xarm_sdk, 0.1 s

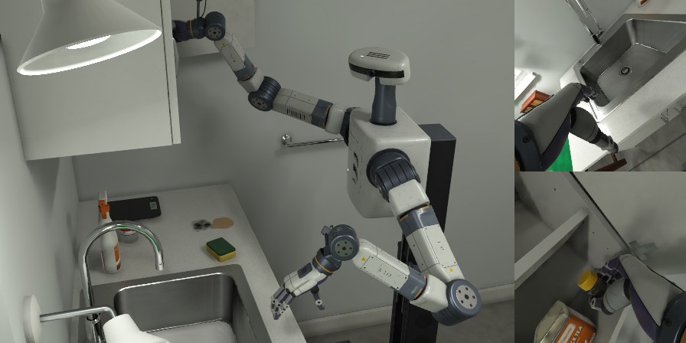R 749 -286 706, 85 49 -18, 50 -86 3, 37, tips 15 19 124, 21 71 126, 4 72 125, -13 71 121, -28 69 109. L 365 402 138, 0 0 -100, -100 0 0, 96, tips 15 12 123, 21 -106 124, 4 -106 125, -13 -107 122, -28 -104 102. Base. Camera 567 1603 1077, -8 -91 -42, -100 9 -2
right.set_servo_cartesian([749.3, -286.2, 705.8, 171.1, -79.5, 39.0])
right.set_gripper_position(332)
right.move_thumb(15.2, 19.4, 124.3)
right.move_index(21.1, 71.4, 125.6)
right.move_middle(4.1, 72.3, 125.5)
right.move_ring(-12.8, 70.8, 121.4)
right.move_little(-27.7, 69.1, 109.3)
left.set_servo_cartesian([364.8, 402.0, 138.1, -180.0, 0.1, -90.0])
left.set_gripper_position(850)
left.move_thumb(15.0, 12.0, 123.1)
left.move_index(21.1, -105.6, 124.2)
left.move_middle(4.0, -106.2, 125.3)
left.move_ring(-12.6, -106.9, 121.5)
left.move_little(-28.2, -104.4, 102.2)
base.move(0.0, 0.0, 0.0)

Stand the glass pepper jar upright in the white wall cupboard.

right.set_servo_cartesian([790.6, -280.0, 696.9, 170.4, -79.9, 39.6])
right.set_gripper_position(200)
right.move_thumb(16.3, 32.0, 122.3)
right.move_index(21.0, 63.8, 124.3)
right.move_middle(4.1, 68.3, 123.5)
right.move_ring(-11.8, 69.8, 121.4)
right.move_little(-27.6, 69.8, 109.2)
left.set_servo_cartesian([364.4, 402.2, 137.8, -180.0, 0.0, -90.0])
base.move(0.0, 0.1, 0.0)
